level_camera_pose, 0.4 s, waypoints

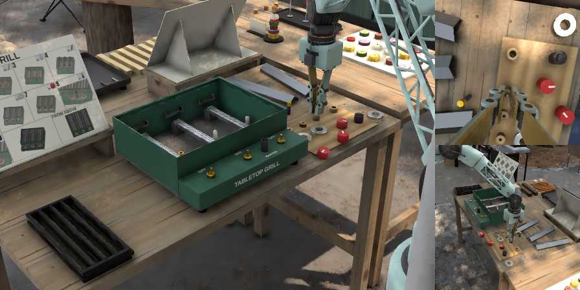R 319 989 1897, 0 100 0, 65 0 -76, 11. Base. Camera 1043, -1 51 86, 100 2 0
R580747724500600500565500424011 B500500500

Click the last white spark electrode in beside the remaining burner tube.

R575724721500600500565500424000
